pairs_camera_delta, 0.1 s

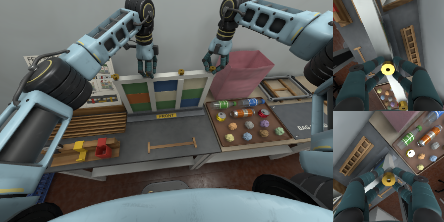R 217 -201 553, 0 58 82, 80 49 -34, 17, tips 19 -17 131, 19 17 131, -19 16 131, -19 -17 131. L -79 -173 534, 0 58 82, 22 -80 56, 17, tips 19 17 131, 19 -16 131, -19 -17 131, -19 17 131. Base. Head -6 55. Camera 659, 0 -58 -82

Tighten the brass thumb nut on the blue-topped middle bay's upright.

R: position x=+0 y=+0 z=+0 rotation rx=+0.2 ry=-22.4 rz=-31.6 grip=-1 thumb thumb_x=+0 thumb_y=-1 thumb_z=+0 index index_x=+0 index_y=+0 index_z=+0 middle middle_x=+0 middle_y=+0 middle_z=+0 ring ring_x=+0 ring_y=+0 ring_z=+0 | L: position x=+0 y=+0 z=+0 rotation rx=-0.1 ry=-22.5 rz=-31.9 grip=-1 thumb thumb_x=+0 thumb_y=+0 thumb_z=+0 index index_x=+0 index_y=+0 index_z=+0 middle middle_x=+0 middle_y=+0 middle_z=-1 ring ring_x=+0 ring_y=+1 ring_z=+0 | base forward=+0 left=+0 turn_left=+0.0
